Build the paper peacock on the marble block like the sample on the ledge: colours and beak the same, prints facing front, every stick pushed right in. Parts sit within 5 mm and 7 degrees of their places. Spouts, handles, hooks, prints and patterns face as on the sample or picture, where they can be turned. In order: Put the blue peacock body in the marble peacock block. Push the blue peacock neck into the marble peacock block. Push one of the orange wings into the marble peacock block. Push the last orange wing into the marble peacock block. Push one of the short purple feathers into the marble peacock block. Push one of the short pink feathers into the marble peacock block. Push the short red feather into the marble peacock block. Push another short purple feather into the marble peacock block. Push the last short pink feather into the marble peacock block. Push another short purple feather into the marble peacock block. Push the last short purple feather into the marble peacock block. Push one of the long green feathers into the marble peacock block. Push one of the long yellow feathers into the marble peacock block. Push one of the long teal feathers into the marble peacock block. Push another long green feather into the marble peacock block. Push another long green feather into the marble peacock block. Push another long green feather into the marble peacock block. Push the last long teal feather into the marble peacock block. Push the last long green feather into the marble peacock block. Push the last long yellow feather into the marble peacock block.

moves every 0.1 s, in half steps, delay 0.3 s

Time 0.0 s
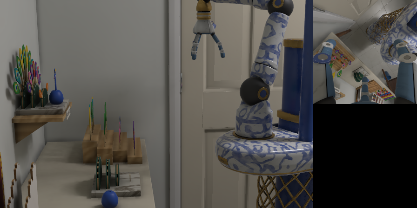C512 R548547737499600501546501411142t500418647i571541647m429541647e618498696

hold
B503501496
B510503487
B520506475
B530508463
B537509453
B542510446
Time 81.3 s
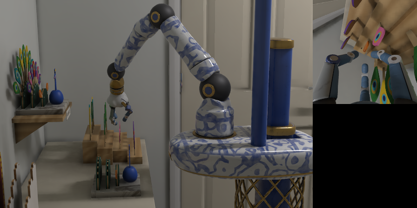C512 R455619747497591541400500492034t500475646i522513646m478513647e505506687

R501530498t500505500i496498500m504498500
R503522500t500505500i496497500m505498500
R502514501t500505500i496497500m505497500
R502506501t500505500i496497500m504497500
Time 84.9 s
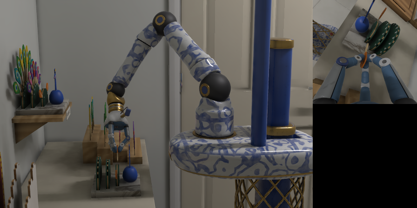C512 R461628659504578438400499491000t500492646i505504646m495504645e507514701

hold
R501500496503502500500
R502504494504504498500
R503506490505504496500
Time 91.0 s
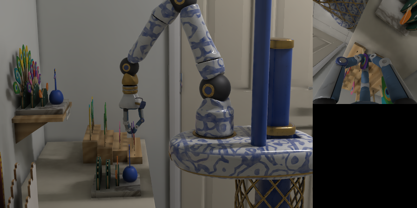C512 R473614683500600500400500492000t500491645i505504645m495504645e524491672

R492484394528500502500
R492490394528500502500
R490494393530500502500
R489498394532500503500e440528450
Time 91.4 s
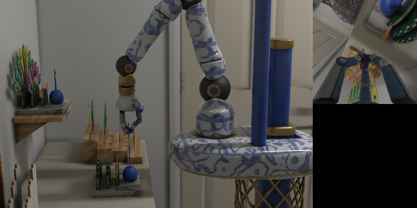C512 R471609661498598520400500491000t500491645i505504645m495504645e528488658

R488504393531500505500
R485510394529502504500
R485514394529500504500
R484520395529500504500
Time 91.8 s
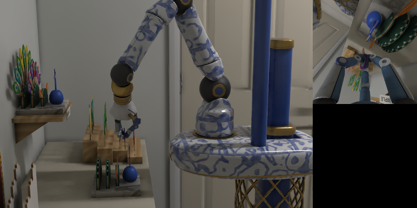C512 R469608638496591542400500491000t500491645i505504645m495504645e519492648

R481526398529500504500
R476534402529498504500
R473540407527498504500
R474542425520500502500
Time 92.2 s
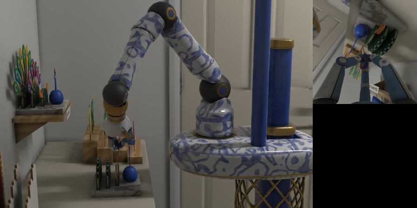C512 R466611615495579561400500491000t500491645i505504645m495504645e504505630

R479540451513500502500
R485528480509498501500
R490518500
hold
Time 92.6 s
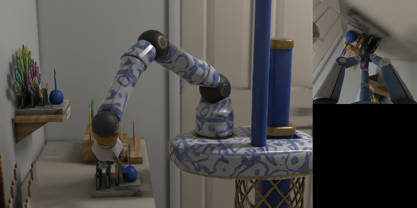C512 R460619597494566575400500492000t500491645i505503645m495504645e496527609

hold
hold
R499506509
R496512517499502502500
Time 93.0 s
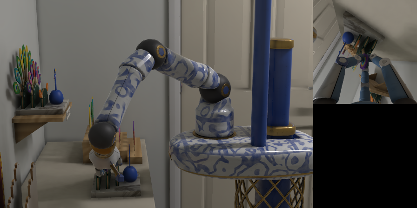C512 R458623596493564577400500491000t500491645i505503645m495504645e495533605

R495514521
R496512519
R499512519
R499510519
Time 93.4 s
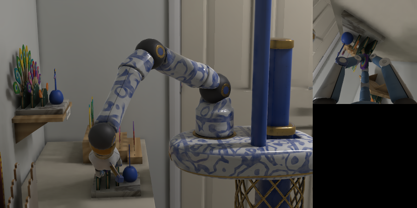C512 R458624599493564576400499492000t500491645i505503645m495504645e495533605

R497512522
R497514522
R498514520
R499512519
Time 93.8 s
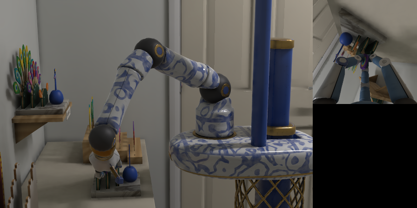C512 R457626602493564576400499491000t500491645i505504645m495504645e494533606

R500508514
R499504509
R499504509
Re493502507
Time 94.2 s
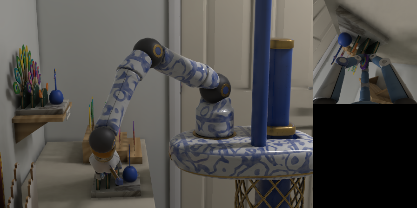C512 R457629605493564576400499492000t500491645i505504645m496504645e493533607

Rm535479463
hold
Rt500524484i472483474m528483474
R499502504t500509496i489493493m511493493
R499500502t500499500i500500501m499500500
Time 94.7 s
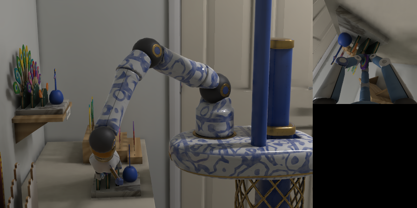C512 R457629605493564576400499492000t500491645i505504645m496504645e492533608

R497498500t500499500i501500500m499500500
R495496497t500499499i501501499m499501499
R499488484t500499499i501501499m499501499
R501480471t500496499i506503499m495503499
R502478470t500488500i511506501m489506501
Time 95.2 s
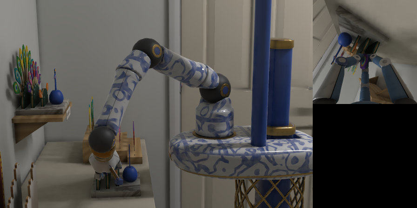C512 R457628605493564576400499492003t500489646i506505647m493505646e492533608

R502480480t500483500i513507501m487507501
R499478504t500490501i511506501m489506501
R496472534497500500500t500497500
R492464563493500500500
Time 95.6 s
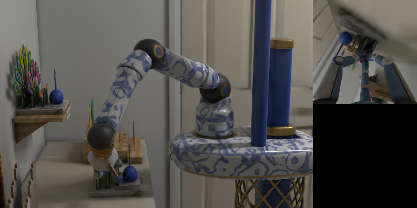C512 R457625600493564576400499492012t500484646i511507645m489507645e494533606

R491458585490500497500
R493458593485500497500t500501500m499500500
R495460597482500497500e520422590
R499464602480500498500
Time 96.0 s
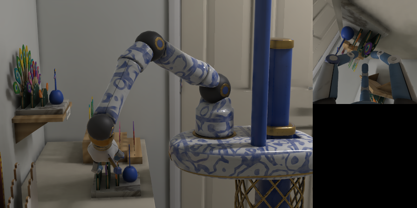C512 R456619606493566575400499491035t500474646i521513646m479513646e495525612

R500468603478502497500
R500472603475502497500
R502476604473500496500
R505480607471500496500
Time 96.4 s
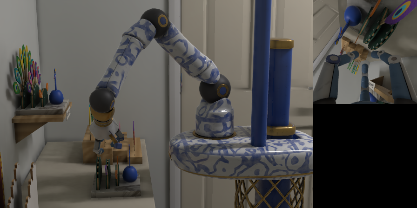C512 R455611627493576565400499491035t500475646i522513646m478513646e499508631

R506484605471502496500
R506490605469502495500
R506494605466500496500
R505498607465500497500
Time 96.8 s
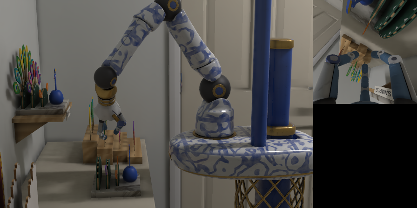C512 R456606649495587548400499491035t500475646i522513646m478513646e511496648

R507504608465500497500
R505510607466500496500
R506514605466498496500
R504520601468498497500e489524585
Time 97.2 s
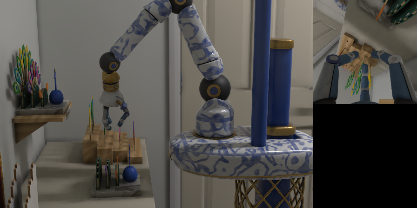C512 R457605672498597526400500492035t500475646i522513646m478513646e520491661

R503524593470500498500
R500524569478500499500
R498520540488500499500
R500510517
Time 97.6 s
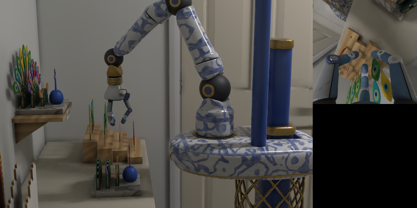C512 R458608694500600501400500492035t500475646i522513646m478513646e520494677

hold
hold
hold
R498512499t500502500i498498500m502499500
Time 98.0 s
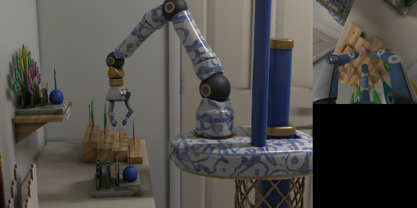C512 R458612704501599489400500492035t500475646i522513646m478513646e517499687

R497524498t500504500i496497500m504498500
R497534498
R498540499t500504500i496498500m504497500
R503542500t500504500i496498500m504497500
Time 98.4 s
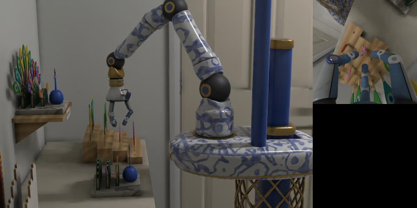C512 R458613704501599490400500492034t500475646i522513646m478513646e517499687

R503538500i496498500m504497500
R503528500t500504500i496498500m504498500
R502518501t500504500i496498500m504498500
R502510501i496497500m504498500
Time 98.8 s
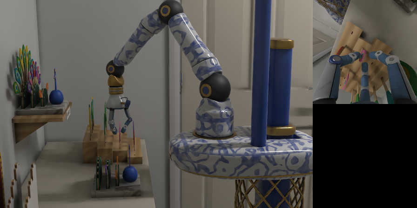C512 R458621704501599490400500492024t500480646i517510647m483510647e513503690

Rt500504501i496497500m504498500
Rt500504501i496497500m504497500
Rt500504500i495498500m505497500
Rt500506500i495498500m505497500
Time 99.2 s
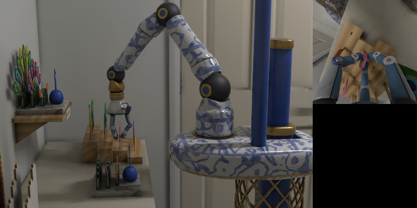C512 R459626704501599490400500492014t500485646i513508647m487508647e511505692

R501496498t500501500i495497500m505497500
R503482500t500501499m501499499
R501468498t500513492i484490489m516490489
R501462496t500526483i472483474m529483474
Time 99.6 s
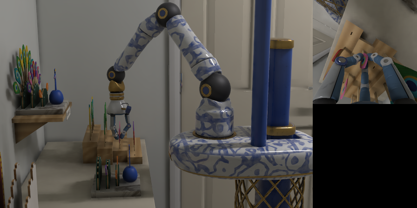C512 R459626704501599490400500492005t500488647i508505647m491505647e511505692

R499460487504500501500t500534474i464479459m537479460
R502460460513498502500t500532476i465479461m536479462
R504462429520500502500t500531477
R504466407526500501500i466479463
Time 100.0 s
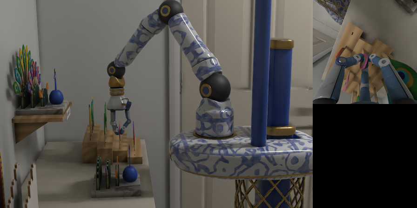C512 R459620703501599490400500492000t500490646i505503646m494503646e514502689

R502470396528500502500
R502474394526500501500
R503478392526500501500
R503484392523500502500
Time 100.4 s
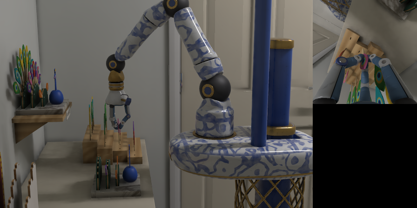C512 R459612690499600504400500492000t500491645i504503645m495503645e518494675

R501486391523500502500
R500488392522500501500
R499490391520500502500
R500496390518500503500
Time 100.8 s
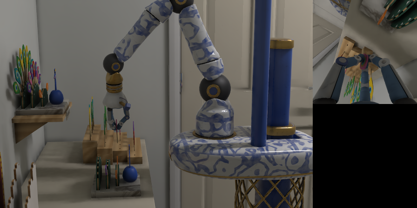C512 R460607667497597523400499491000t500491645i504504645m495503645e521491659

R498500388516500502500
R497502390514500500500e455530449
R496506392513500502500e453536445
R495514393510500503500
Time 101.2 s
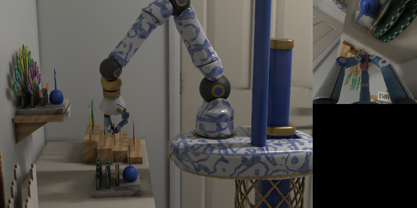C512 R460605643496592538400500491000t500491645i504503645m495503645e516493649

R495520396509500501500
R494524412507500500500
R495528435504500501500
R496526468
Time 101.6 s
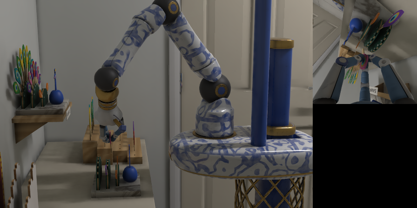C512 R459606620495588548400500491000t500491645i504503645m495503645e506501636

R497520493
R498510503
hold
hold
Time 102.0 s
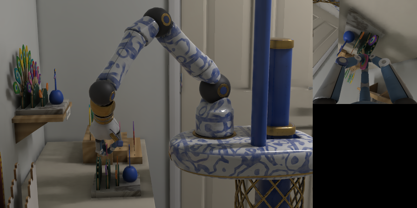C512 R458612605496586551400500491000t500491645i504503645m495503645e500510625

R498508506500498500500
R497516510500496500500
R496518512500496500500
R498516513
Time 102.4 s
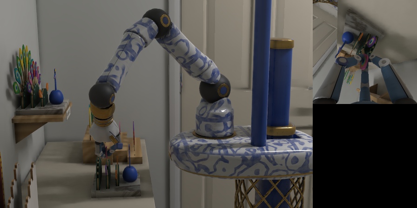C512 R457613606495586551400500491000t500491645i504503645m495503645e500510625

R498516513
R498516513
R498518516
R498518516
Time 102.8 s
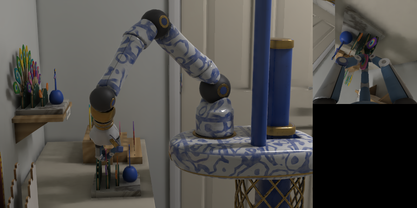C512 R457617608494586551401500489000t500491645i504503645m495503645e499511626

R500518514
R498516513
hold
hold
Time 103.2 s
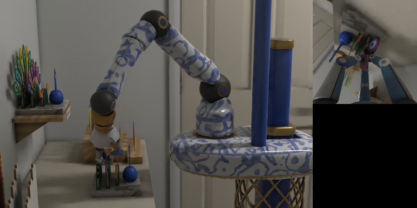C512 R457620610494586551401500489000t500491645i504504645m495503645e498512626

R498504506t500524484i472483474m529483474
R498500503t500509496i489493493m511494493
R496498502t500499500i501500500m500500501
R494496498t500499500i501500500m499500500
R496484488t500499499i501501499m499501499
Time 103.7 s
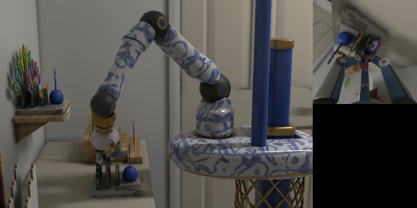C512 R457621611494586551401500489000t500491645i504504646m495504645e497512626

R501470478t500499499i501501499m498501499
R502466480t500496499i505503499m495503499
R501474491t500488500i512506501m489506501
R498482520498500499500t500485501i514507501m487507501
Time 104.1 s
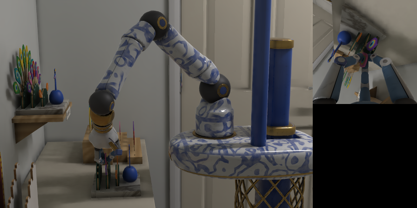C512 R456619609494586551401500489004t500487646i507505646m493505646e498512626

R492488553t500491501
R490488584496500499500
R490488603493500500500e517464566
R495490611491502499500
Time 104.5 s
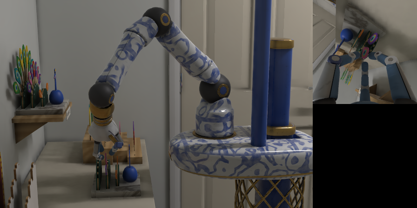C512 R456614611494586550401500489028t500475646i518511646m482510646e500509627

R499492612490502497500
R506494612490500497500
R511496613487500498500
R515498611486502500500
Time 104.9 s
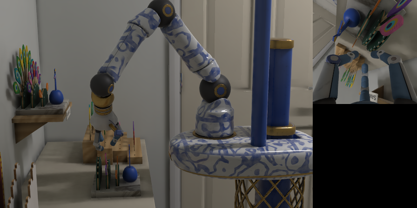C512 R454612633495589545401500489034t500474647i521513647m479513646e504502640

R519500612484502498500
R525504611482502497500
R529506608482500497500
R530506607482500497500
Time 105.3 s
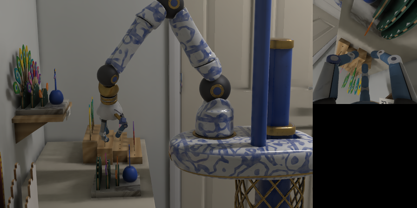C512 R457611657496593536401499490034t500474647i522513647m479513646e512495652

R531508608480502498500
R532510606478502497500
R532512606478500497500
R531512605480500498500e512512572
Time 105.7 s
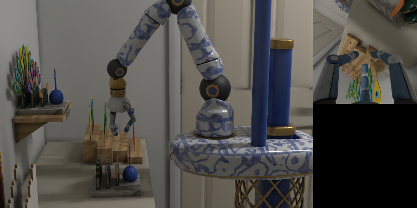C512 R463613680498597522400500491034t500474647i522513647m479513646e519492663

R528512598481500499500
R521510574486500500500
R511508547491500499500
R505504523496500499500
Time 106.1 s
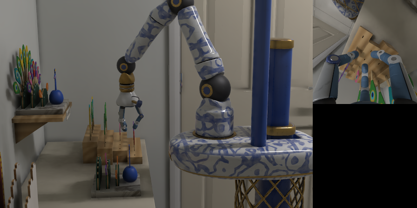C512 R470615703500600506400500492034t500474647i522513647m479513646e522493677

hold
hold
hold
R500512500t500505500i496497500m504498500
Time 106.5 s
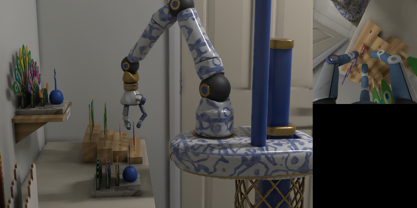C512 R472617712500600500400500491034t500474647i522513647m478513646e523496686

R500524500
R500534500t500505500i496497500m504498500
R501540498t500505500i495497500m504497500
R501540498t500505500i495497500m504497500
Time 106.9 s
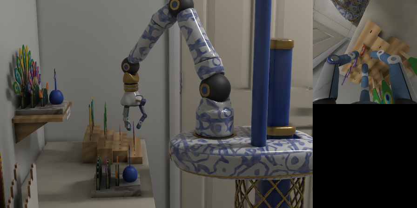C512 R472619712500600500400500491031t500477647i520512647m480512647e523496687

R503536500t500505500i495497500m504497500
R503530500t500505500i495497500m504498500
R500520500t500505500i495497500m504498500
R500508500t500505500i495497500m504498500
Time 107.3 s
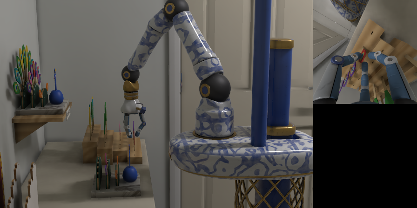C512 R472627712500600500400500491019t500483647i515508647m484509647e518500690

R502502501t500505500i495497500m505497500
R503500500t500500499i495497500m505497500
Ri494497500m505497500
Rt500507497i492495495m507496496
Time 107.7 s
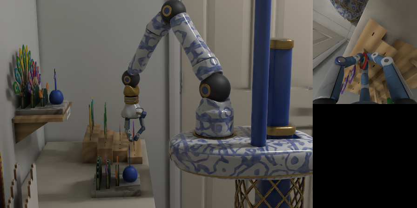C512 R473631712500600500400500491008t500488647i510505647m489507647e516502692

R502496501t500522489i479487483m521488484
R502482501t500531480i467480466m533481468
R500468500t500532476i464478460m535479462
R498460496
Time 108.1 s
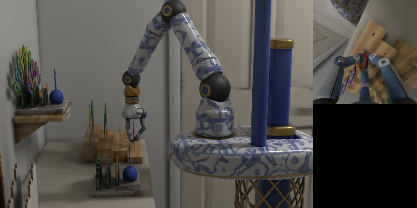C512 R473631712500600500400500491002t500489646i505504647m493504647e516502692

R496454488t500531477i465478461m534479464
R494452464
R490452439
R483456420
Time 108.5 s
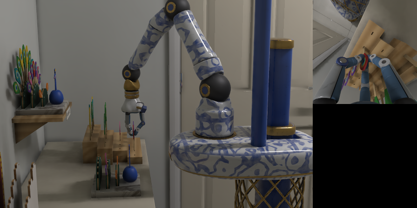C512 R473624711500600500400500491000t500492645i504504646m495504645e519499689

R482460408
R479466405
R478470403
R476472402
